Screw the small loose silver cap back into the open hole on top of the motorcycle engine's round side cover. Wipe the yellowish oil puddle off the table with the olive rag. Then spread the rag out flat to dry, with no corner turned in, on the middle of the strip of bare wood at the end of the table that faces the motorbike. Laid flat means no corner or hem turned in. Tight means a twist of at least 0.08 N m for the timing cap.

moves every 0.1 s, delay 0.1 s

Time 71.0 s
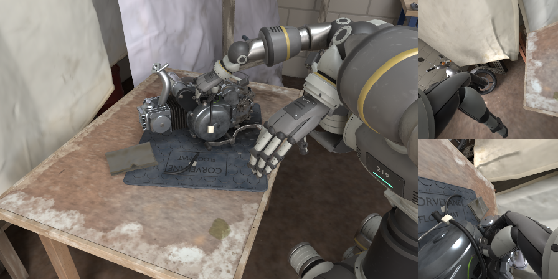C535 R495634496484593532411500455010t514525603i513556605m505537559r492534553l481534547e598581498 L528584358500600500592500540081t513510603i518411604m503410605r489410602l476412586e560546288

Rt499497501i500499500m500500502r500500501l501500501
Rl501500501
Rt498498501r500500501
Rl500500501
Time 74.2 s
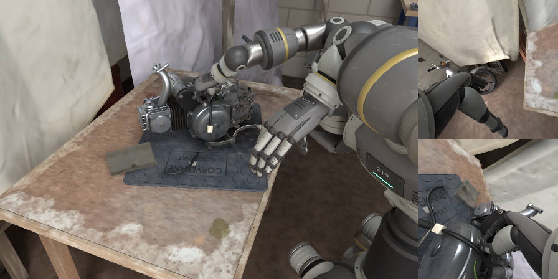C535 R494634496499593536400500498001t509528604i514546605m505537556r492535550l482534545e593579498 L528584358500600500592500540081t513510603i518411604m503410605r489410602l476412586e560546288

R500501501500498500500i501501500
R501501501500498500500t501500500
R501501500500498500500t501500500i500502500
R501501500500492499500t501496499i500505500
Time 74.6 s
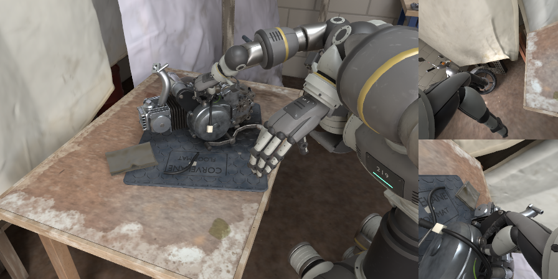C535 R494634496498593536400500495004t509526605i515548605m506537556r492535550l481533546e594579498 L528584358500600500592500540081t513510603i518411604m503410605r489410602l476412586e560546288

R502502500500480499500i500505500
R502501501500472500500i500505500
R502500503500470500500t499496500e508500498
R501500503500470500500i500499500e507524503
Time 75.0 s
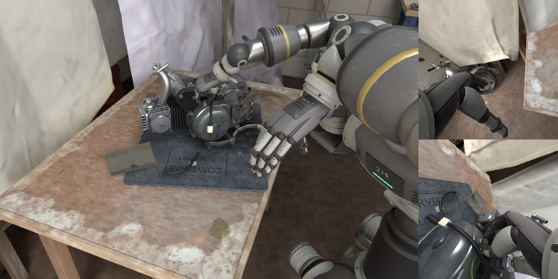C535 R495635496488593534407501464008t512525603i515553605m505537556r492535550l481533546e597576497 L528584358500600500592500540081t513510603i518411604m503410605r489410602l476412586e560546288

R501500503500470500500t499496501i499500500m500500503r500500502l501500501e505543506
R501500502499467500500t501498501m500500504l501499502
R501500501499461500500m500500504e487536506
R501500501500466501500t501500501i499501501r500500502
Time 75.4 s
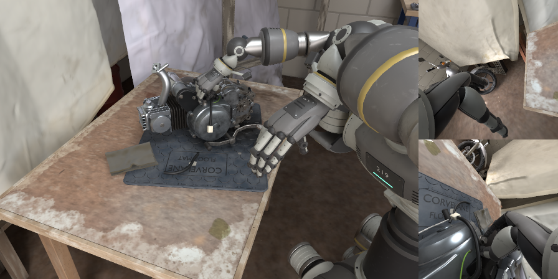C535 R495635496476594526428501430011t511522604i514553605m506536559r492535552l482533547e597589499 L528584358500600500592500540081t513510603i518411604m503410605r489410602l476412586e560546288

R499500501500482501500t499500501l500500501
hold
Rt496499501r500499501
Rt496499500
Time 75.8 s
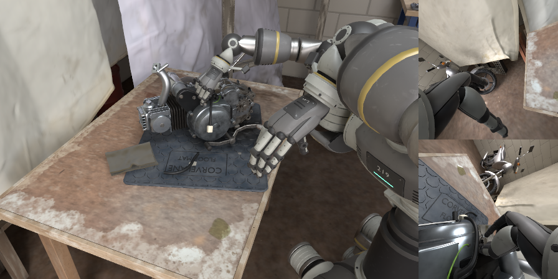C535 R495634496468593516454500411009t515524605i513555606m506536561r492535553l482532549e593596500 L528584358500600500592500540081t513510603i518411604m503410605r489410602l476412586e560546288

Rt497502500i500495500m500500502r500499502l500500501
R500501501t498502499i500494500
Ri500493499
R499501501t499502499
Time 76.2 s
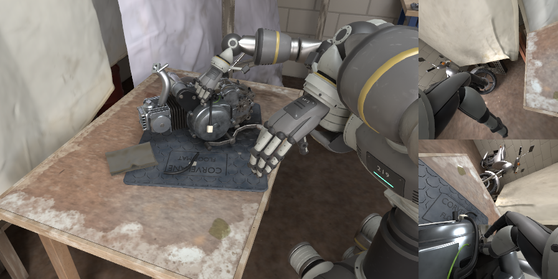C535 R495634496468593516454500411006t514525605i513551606m506536562r492534555l482532550e594596500 L528584358500600500592500540081t513510603i518411604m503410605r489410602l476412586e560546288

Rt500510498i502491497m500500499r500500499
R500501501m500500498l500501499
Rr500500498
R500501501500501500500m500500498r500501498
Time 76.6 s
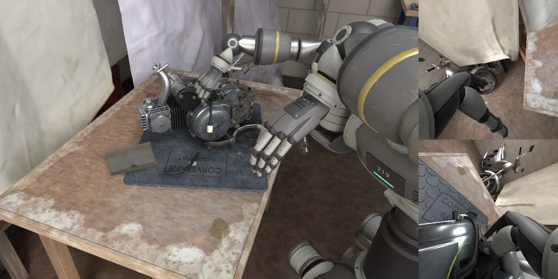C535 R495634496468593517453500412003t514527605i514550606m506537562r492534555l482533550e593596500 L528584358500600500592500540081t513510603i518411604m503410605r489410602l476412586e560546288

R500502500500505500500t500507498l501500499
R500502500500511500500
R500501499500514499500
R499501499500516499500t502508498i501491497
